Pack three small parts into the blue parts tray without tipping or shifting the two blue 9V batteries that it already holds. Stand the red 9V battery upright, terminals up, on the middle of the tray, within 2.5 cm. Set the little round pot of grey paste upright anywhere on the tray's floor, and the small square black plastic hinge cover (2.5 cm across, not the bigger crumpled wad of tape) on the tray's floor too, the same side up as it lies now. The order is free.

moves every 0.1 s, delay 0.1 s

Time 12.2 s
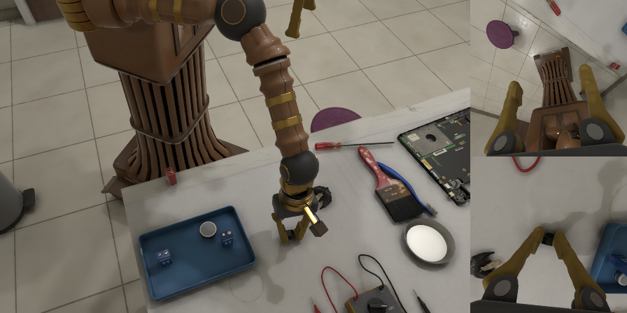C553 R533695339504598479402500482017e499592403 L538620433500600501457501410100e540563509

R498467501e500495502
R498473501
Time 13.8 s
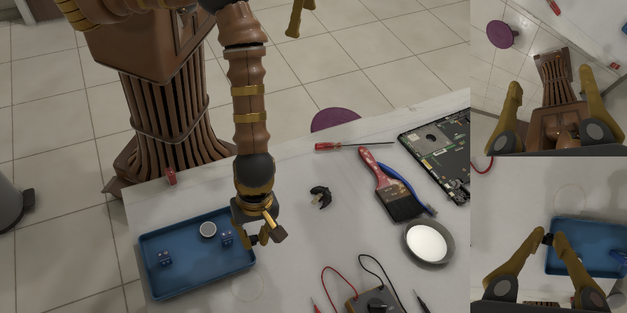C553 R509684330505598480403500477017e491575395 L538620433500600501457501410100e540563509

R467526489
R481528495
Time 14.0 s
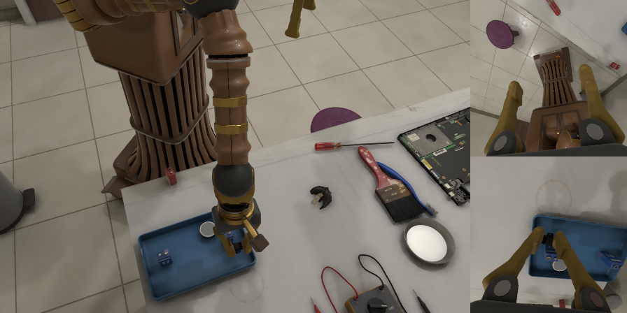C553 R503686327505598480403500475017e486573388 L538620433500600501457501410100e540563509

R490523498500500500500
R495514499
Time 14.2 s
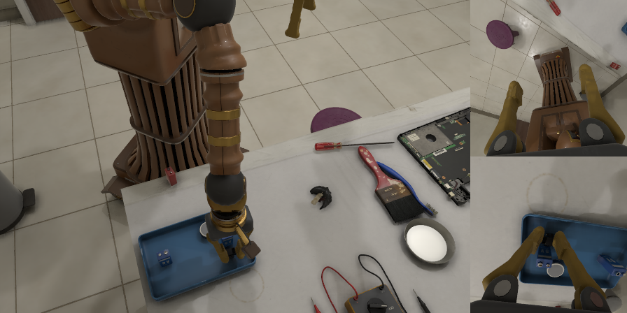C553 R499692326505598480403500475017e484575383 L538620433500600501457501410100e540563509

R497508501500500500513
hold
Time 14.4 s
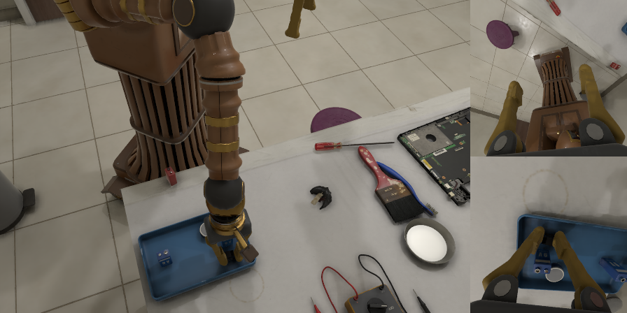C553 R498694326505598480403500475018e484577382 L538620433500600501457501410100e540563509

hold
hold
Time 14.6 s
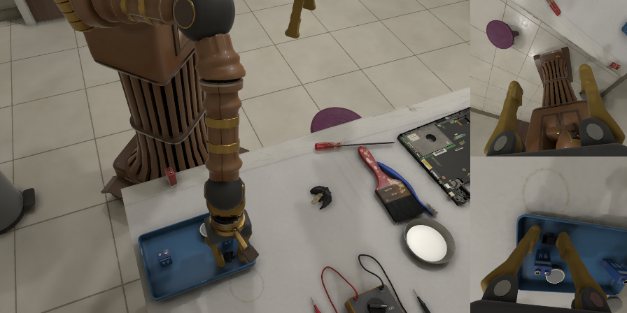C553 R498695326505598480403500475030e484578382 L538620433500600501457501410100e540563509

hold
hold
R497491500
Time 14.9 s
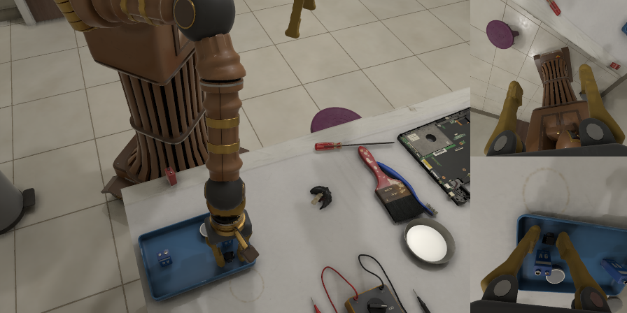C553 R499695326505598480403500475030e484578382 L538620433500600501457501410100e540563509

R496482501
R493466506
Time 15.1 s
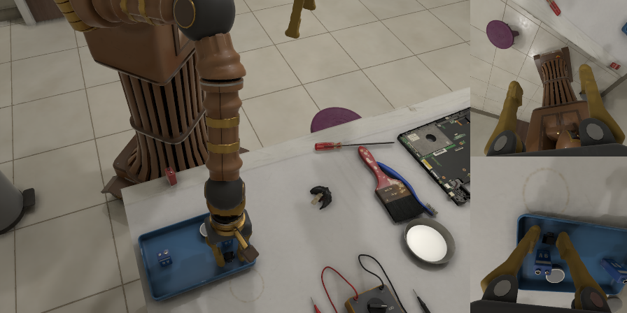C553 R498695326505598480403500475030e484578382 L538620433500600501457501410100e540563509

R489455513e503475521
R479453526502497500500e498466523
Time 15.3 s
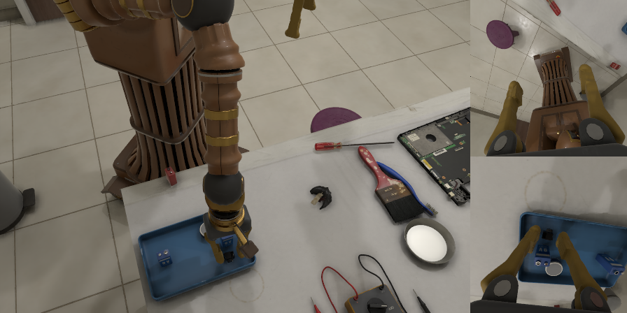C553 R498689327505598480403500475030e484575383 L538620433500600501457501410100e540563509

R469459539504493501503
R461473550506491502500
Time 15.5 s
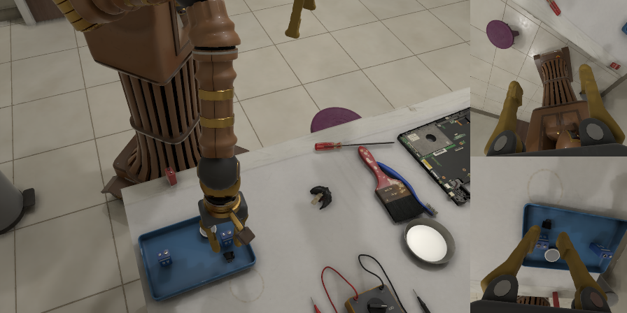C553 R495681331505598481404500474031e482567386 L538620433500600501457501410100e540563509

R456485557507490503500
R453494560507490503500
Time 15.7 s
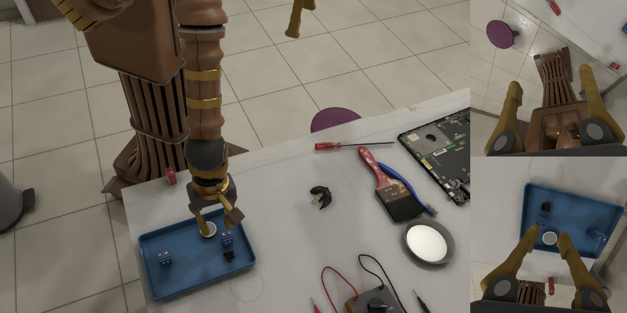C553 R489677339505599484405500468033e478559388 L538620433500600501457501410100e540563509

R452499561507490503504
R452500562507489503500
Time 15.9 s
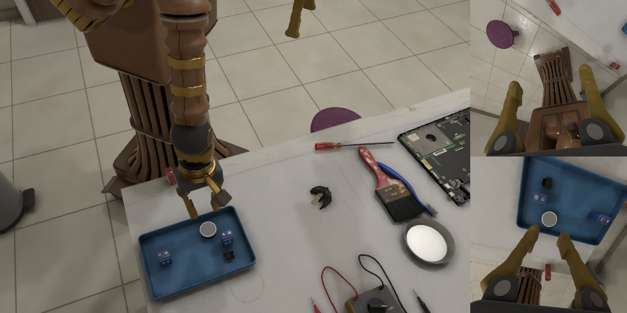C553 R483676349504599488407500463036e472553387 L538620433500600501457501410100e540563509

R452501562507489503500
R454501560507489504500
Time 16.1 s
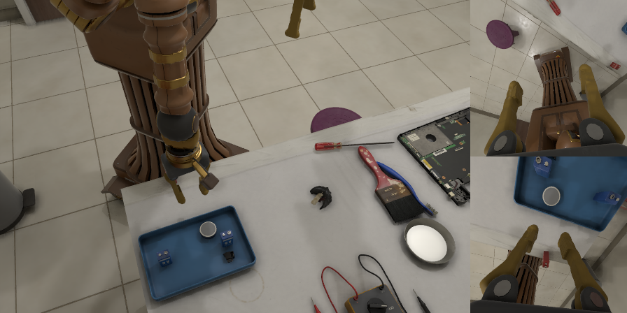C553 R476676358504600492409500458037e465548384 L538620433500600501457501410100e540563509

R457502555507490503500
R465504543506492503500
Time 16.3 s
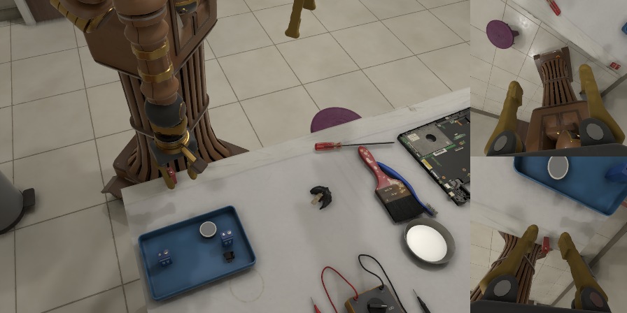C553 R469676368502600495412500452037e457546380 L538620433500600501457501410100e540563509

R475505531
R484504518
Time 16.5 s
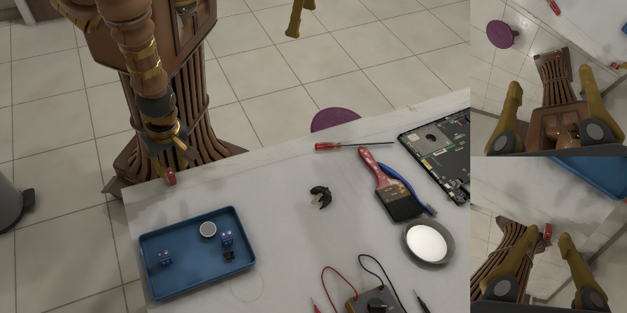C553 R464677375501600499414501448037e452546377 L538620433500600501457501410100e540563509

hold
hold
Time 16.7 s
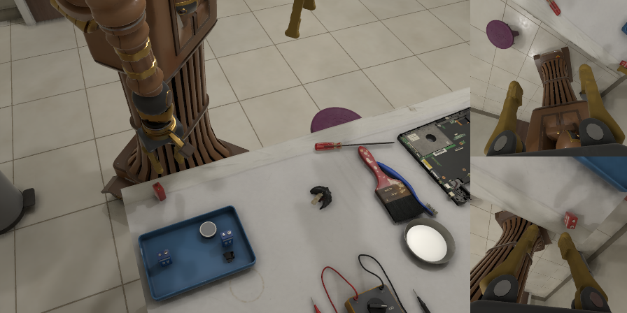C553 R462678378501600500415501447037e450547375 L538620433500600501457501410100e540563509

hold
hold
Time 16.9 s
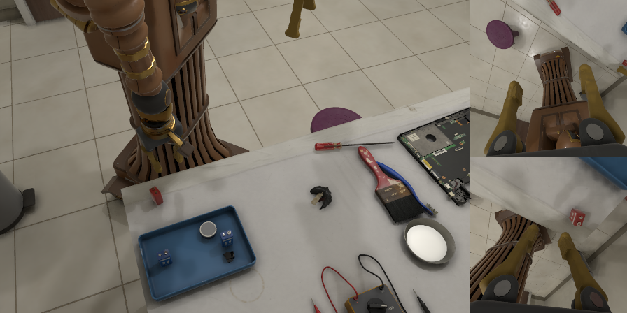C553 R462678378501600500415501447037e449547374 L538620433500600501457501410100e540563509

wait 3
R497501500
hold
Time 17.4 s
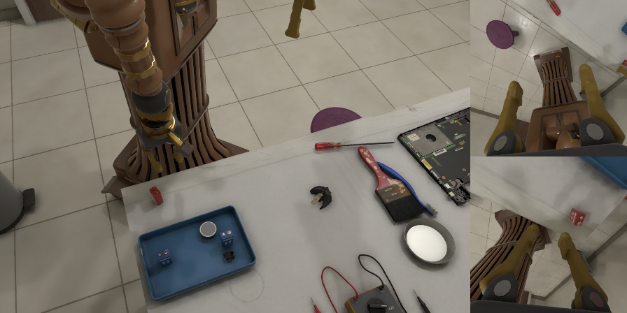C553 R462678378501600500415501447037e449547374 L538620433500600501457501410100e540563509

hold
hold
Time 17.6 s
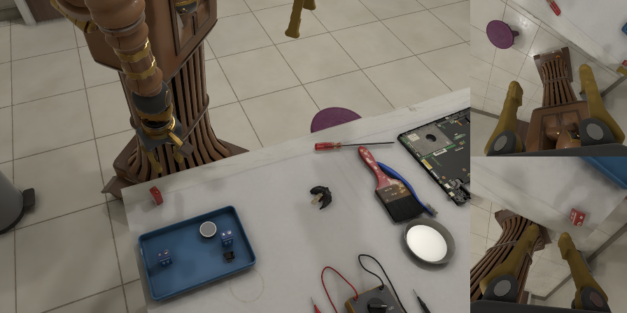C553 R462678378501600500415501447037e449547374 L538620433500600501457501410100e540563509

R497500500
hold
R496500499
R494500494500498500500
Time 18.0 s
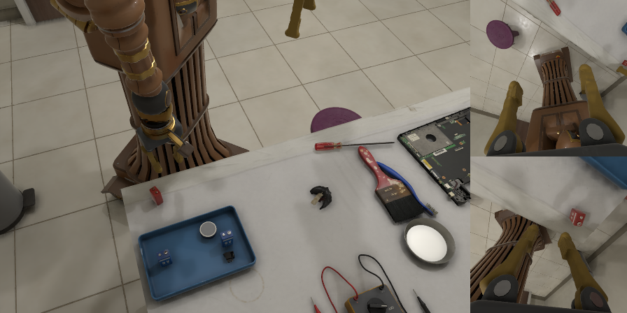C553 R462678378501600500415501447037e449548374 L538620433500600501457501410100e540563509

R490500486500496500500
R484500474499493500500
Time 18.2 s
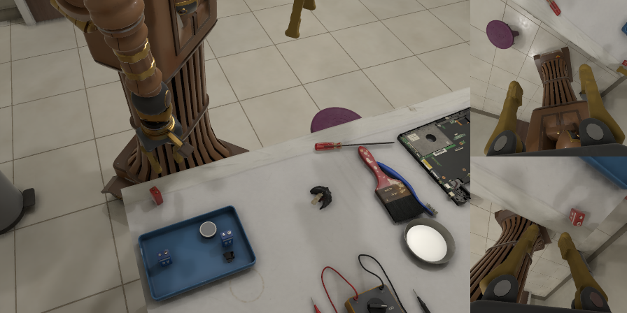C553 R461678378501600500415501447037e449548374 L538620433500600501457501410100e540563509

R480500464499491500500
R479499464499491500500
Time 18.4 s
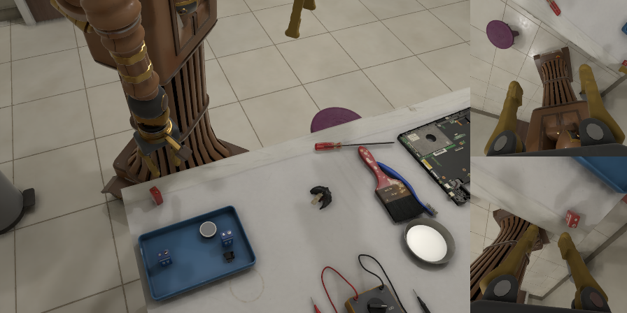C553 R460678375501600500417501444037e448547374 L538620433500600501457501410100e540563509

R483499470500492501500
R488499482
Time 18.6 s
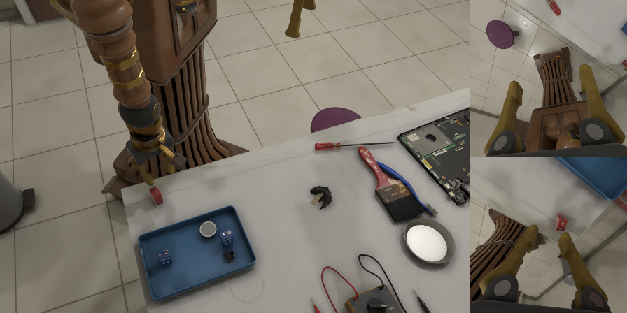C553 R457678369501600500420501440037e446547373 L538620433500600501457501410100e540563509

hold
R496499497499499500500
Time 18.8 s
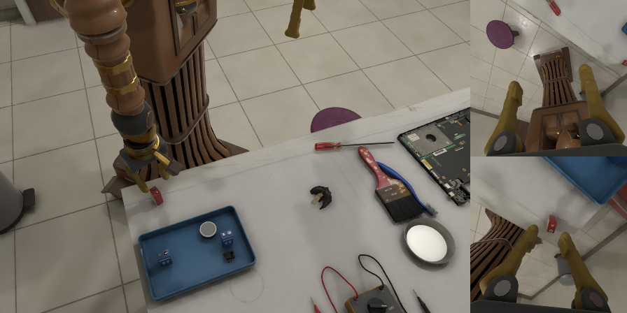C553 R455678365500600500422501437037e446547373 L538620433500600501457501410100e540563509

hold
hold
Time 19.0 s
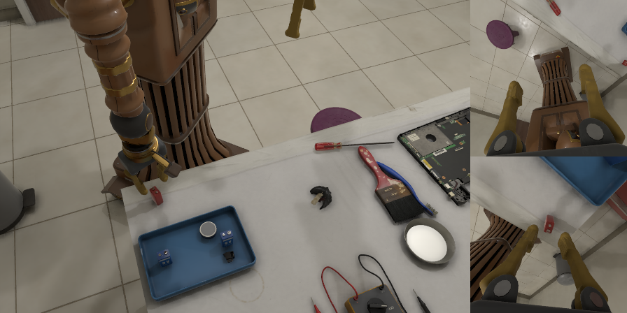C553 R454678364500600500423500436037e446547373 L538620433500600501457501410100e540563509

hold
R497505500
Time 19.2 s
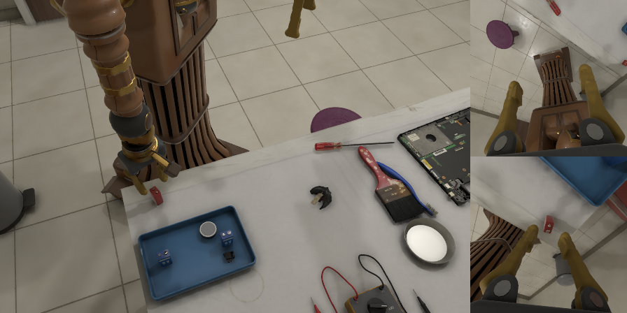C553 R454678364500600500423500436037e446547373 L538620433500600501457501410100e540563509

R497512500500501500500
R497522500
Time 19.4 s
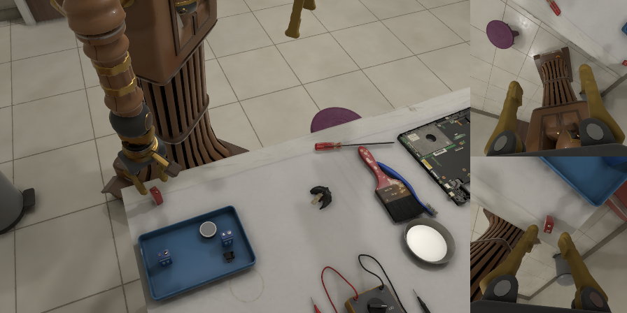C553 R454678364500600500423500436037e445548372 L538620433500600501457501410100e540563509

R497530500
R498530500
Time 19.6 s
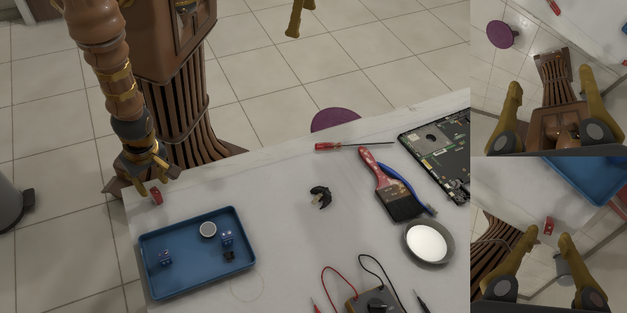C553 R454681364500600500423500436037e445550370 L538620433500600501457501410100e540563509

R497525500
R498516500
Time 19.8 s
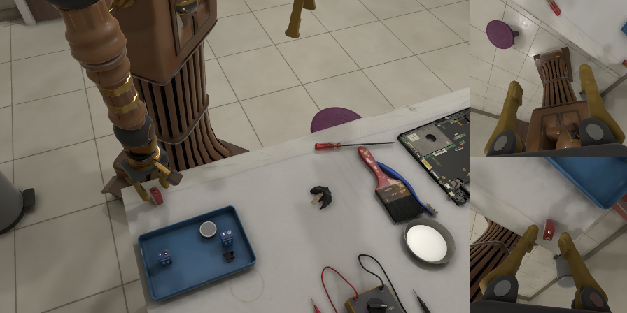C553 R454686364500600500423500437037e445556365 L538620433500600501457501410100e540563509

hold
R498503501
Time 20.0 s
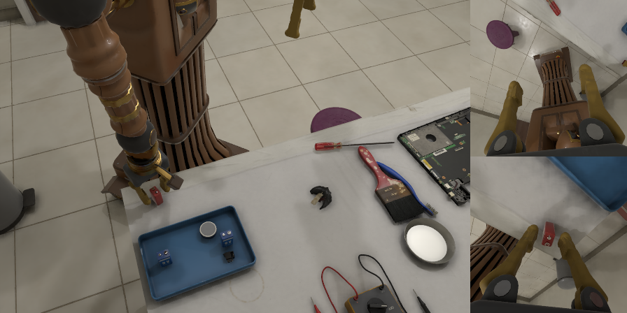C553 R454690364500600500423500437037e444559362 L538620433500600501457501410100e540563509

hold
hold
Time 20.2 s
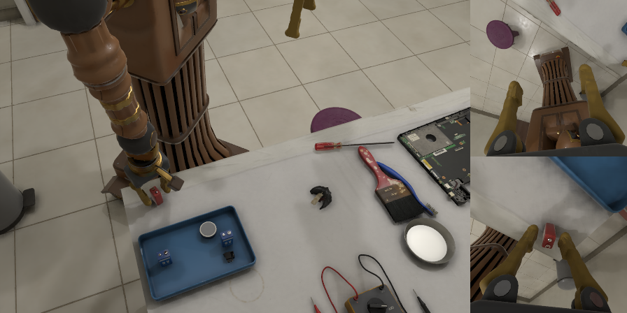C553 R454691364500600500423500437037e444560362 L538620433500600501457501410100e540563509

R497499500500500500472
hold
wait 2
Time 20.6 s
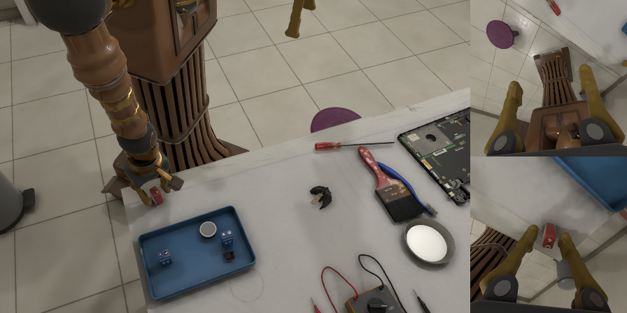C553 R454691364500600500423500437037e444560362 L538620433500600501457501410100e540563509

hold
hold
hold
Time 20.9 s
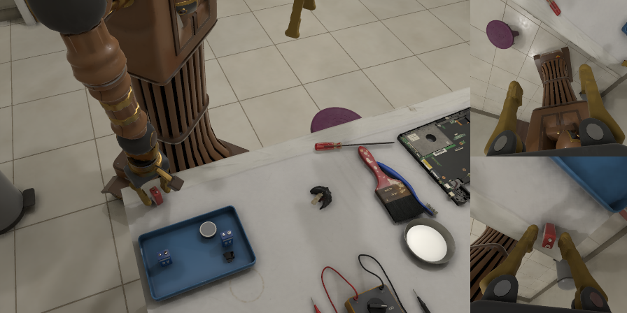C553 R454691364500600500423500437035e444560362 L538620433500600501457501410100e540563509

hold
hold
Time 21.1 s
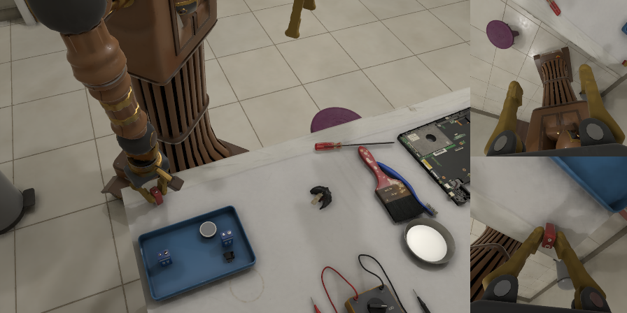C553 R454691364500600500423500437016e444560362 L538620433500600501457501410100e540563509

hold
hold
R497494500
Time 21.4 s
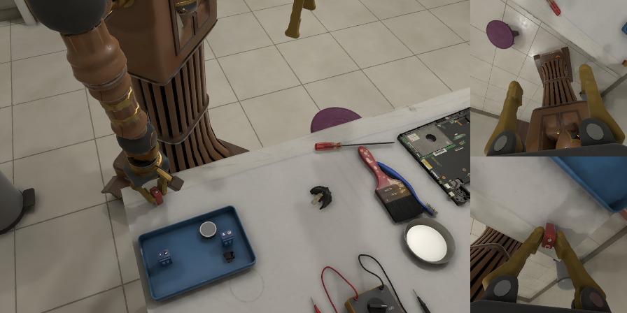C553 R454691364500600500423500437016e444560362 L538620433500600501457501410100e540563509

R497487500
R498476500
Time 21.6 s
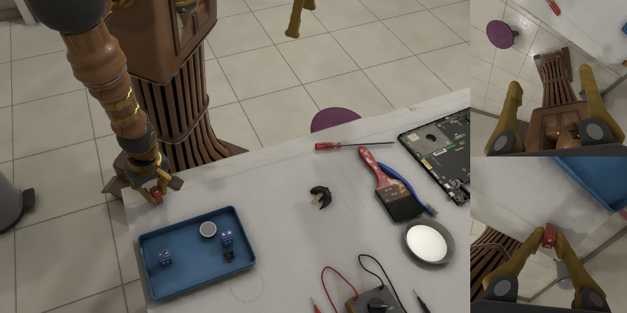C553 R454690364500600500423500437016e444560362 L538620433500600501457501410100e540563509

R498467500
R498467500
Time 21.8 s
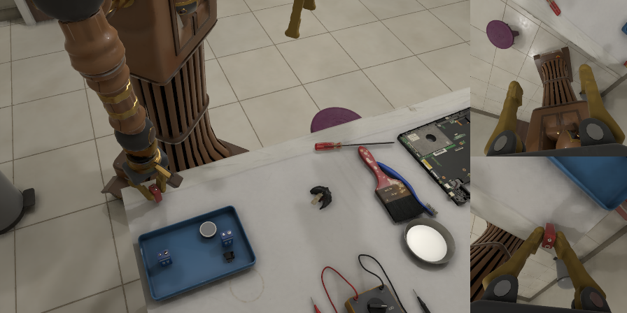C553 R454687364500600500423501437016e444557364 L538620433500600501457501410100e540563509

R497473500
R497484500
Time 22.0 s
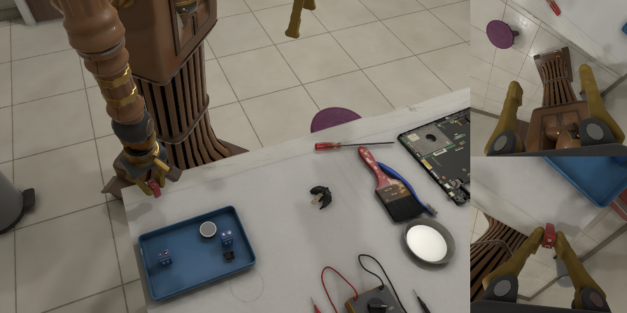C553 R454681364500600500423500437016e445551368 L538620433500600501457501410100e540563509

hold
hold
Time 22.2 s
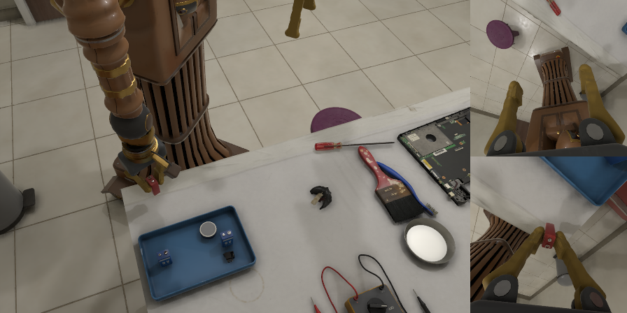C553 R454679364500600500423500437016e445548372 L538620433500600501457501410100e540563509

hold
hold
R501499495499501500500
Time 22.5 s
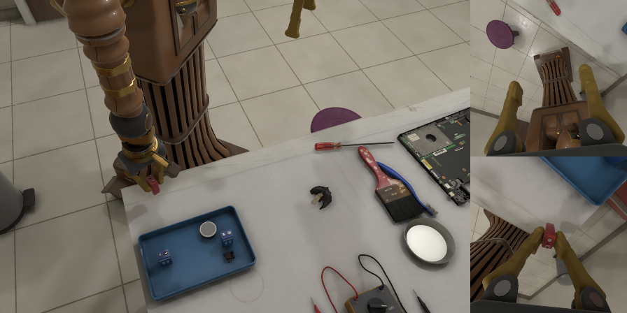C553 R454678364500600500423500437016e446548372 L538620433500600501457501410100e540563509

R506499489499503500500
R515499478500506500500
